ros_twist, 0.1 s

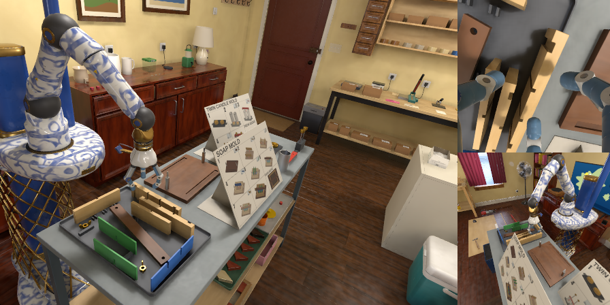R 479 81 948, -4 5 -100, 19 98 4, 67, tips 0 -43 147, 35 20 147, -35 20 147. Base. Camera 1097 -512 1549, -40 79 -47, 85 51 13

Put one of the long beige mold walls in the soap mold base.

twist: {linear: {x: -0.010, y: 0.039, z: -0.048}, angular: {x: -0.08, y: -0.11, z: 0.50}}
gripper: {position: 0.064}
thumb: {thumb_x: 0.000, thumb_y: -0.031, thumb_z: 0.003}
index: {index_x: 0.074, index_y: 0.043, index_z: 0.009}
middle: {middle_x: -0.067, middle_y: 0.037, middle_z: 0.010}
cmd_vel: {linear: {x: 0.000, y: 0.000}, angular: {z: 0.00}}
